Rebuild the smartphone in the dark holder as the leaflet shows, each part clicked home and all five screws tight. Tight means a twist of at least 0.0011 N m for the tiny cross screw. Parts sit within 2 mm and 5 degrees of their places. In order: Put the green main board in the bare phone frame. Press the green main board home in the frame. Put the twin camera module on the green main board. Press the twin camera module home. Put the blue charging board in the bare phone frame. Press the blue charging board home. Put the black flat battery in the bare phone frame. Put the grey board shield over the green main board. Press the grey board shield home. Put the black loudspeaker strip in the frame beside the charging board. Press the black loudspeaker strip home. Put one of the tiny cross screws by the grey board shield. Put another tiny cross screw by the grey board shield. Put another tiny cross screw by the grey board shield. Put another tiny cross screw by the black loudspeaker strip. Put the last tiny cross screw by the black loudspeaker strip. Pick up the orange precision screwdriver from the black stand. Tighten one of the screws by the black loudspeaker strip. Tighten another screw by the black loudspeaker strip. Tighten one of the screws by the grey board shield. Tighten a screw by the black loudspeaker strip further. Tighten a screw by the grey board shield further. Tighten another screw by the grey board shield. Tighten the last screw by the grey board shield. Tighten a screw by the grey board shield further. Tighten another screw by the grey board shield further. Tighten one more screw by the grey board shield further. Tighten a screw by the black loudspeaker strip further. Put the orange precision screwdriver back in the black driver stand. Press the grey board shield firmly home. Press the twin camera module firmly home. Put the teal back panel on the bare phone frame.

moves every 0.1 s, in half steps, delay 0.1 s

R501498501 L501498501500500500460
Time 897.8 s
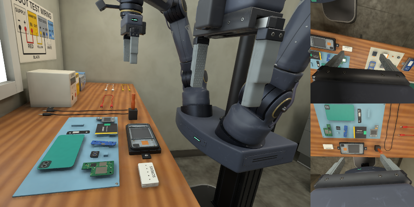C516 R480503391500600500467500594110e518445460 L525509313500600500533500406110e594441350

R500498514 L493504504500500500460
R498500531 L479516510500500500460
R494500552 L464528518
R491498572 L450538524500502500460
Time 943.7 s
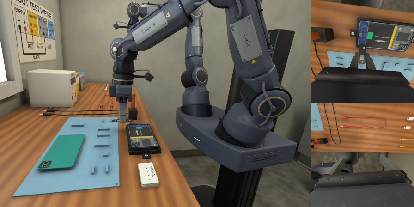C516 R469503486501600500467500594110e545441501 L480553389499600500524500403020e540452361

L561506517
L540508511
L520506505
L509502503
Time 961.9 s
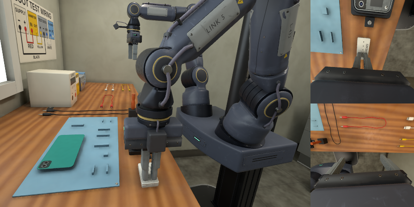C516 R469503486501600500467500594110e545441501 L502560328500600500597500523010e556448347

L503500500500500500495
hold
hold
hold
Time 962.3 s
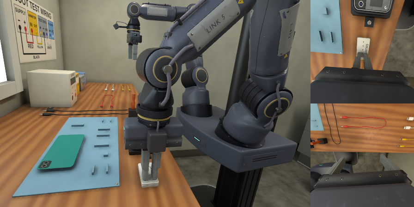C516 R469503486501600500467500594110e545441501 L502560328500600500597500523003e556448347

hold
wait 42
L500500500500500500506
hold
L500500500500500500495
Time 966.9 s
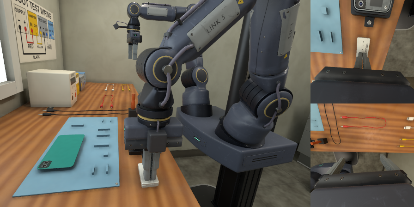C516 R469503486501600500467500594110e545441501 L502560328500600500597500523003e556448347

hold
L500500500499500501497
hold
L503500500500500500504
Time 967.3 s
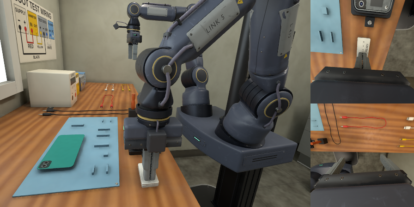C516 R469503486501600500467500594110e545441501 L502560328500600499597500523000e556448347

hold
hold
hold
L503500500500500500507
hold
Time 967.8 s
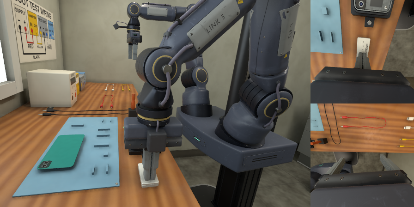C516 R469503486501600500467500594110e545441501 L502560328500600500597500523006e556448347

hold
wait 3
L500500500500500500503
L500500500500500500503
L500500500500500500503
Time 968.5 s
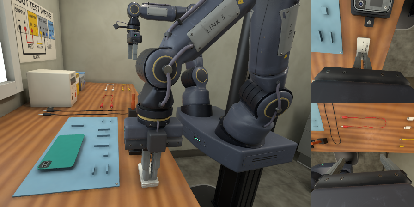C516 R469503486501600500467500594110e545441501 L502560328500600500597500523006e556448347

L500500500499500501497
hold
hold
hold
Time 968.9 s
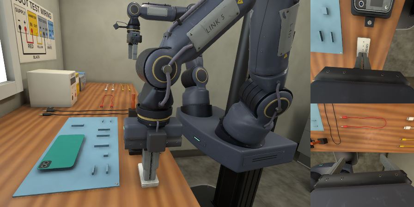C516 R469503486501600500467500594110e545441501 L502560328500600499597500523002e556448347

hold
hold
L503498500
L503500500
hold
hold
hold
L501498501
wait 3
L501496499
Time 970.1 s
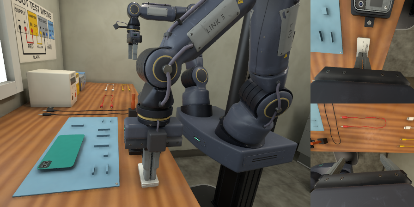C516 R469503486501600500467500594110e545441501 L502560328500600499597500523002e556448347

hold
hold
hold
hold
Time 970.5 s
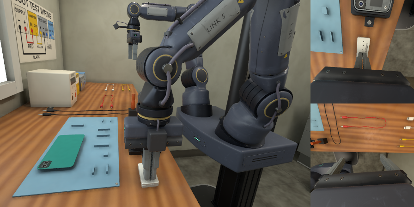C516 R469503486501600500467500594110e545441501 L502560327500600499597500523002e556448347

L503500500
L503502500
hold
hold
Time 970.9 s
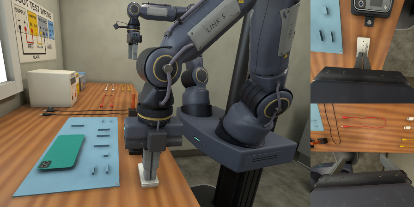C516 R469503486501600500467500594110e545441501 L502560327500600499597500523002e556448347

hold
hold
L501498501
L501496501
